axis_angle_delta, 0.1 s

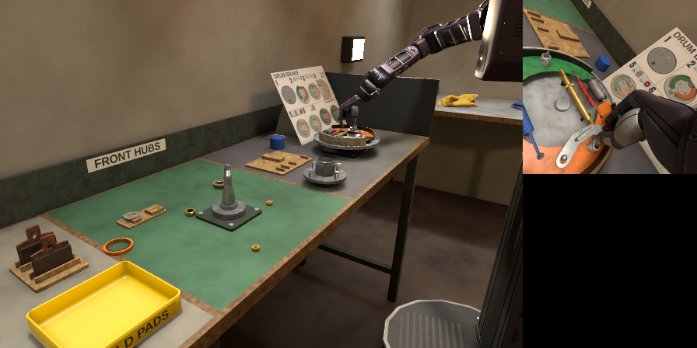R 489 -256 78, 0 0 -100, 99 13 0, 9, tips 13 24 105, 13 53 106, 6 37 57, -8 34 51, -18 33 46. Base. Camera 282 1142 412, 35 -87 -36, -93 -37 0

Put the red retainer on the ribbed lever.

position: 0.0 0.1 0.0; rotation: 0.34 -0.78 0.52 0.1; gripper: 1.1; thumb: 0.0 -0.1 -0.1; index: 0.0 0.2 -0.1; middle: 0.0 -0.1 0.3; ring: 0.0 -0.1 0.2; little: 0.0 0.0 0.1
base: 0.0 0.0 0.0
